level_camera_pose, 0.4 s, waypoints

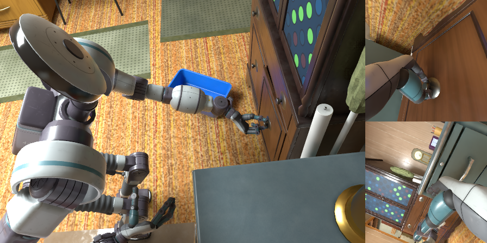R -260 1059 359, 32 -22 92, 94 1 -33, 119, tips 21 -14 152, 30 130 154, 6 130 155. L 231 1371 818, 95 -23 -24, -6 -83 55, 8, tips 24 -35 153, 27 -73 156, 8 -54 90. Camera 1778, -12 84 53, 99 14 0
R435765340532478592594501467119t500500500i500500500m500500500 L558843454595477476494417555008t500500500i500500500m500500500

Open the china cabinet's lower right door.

R435765340531478592595501468119 L545843450594468489478417551000t501472491i503531487m500500494
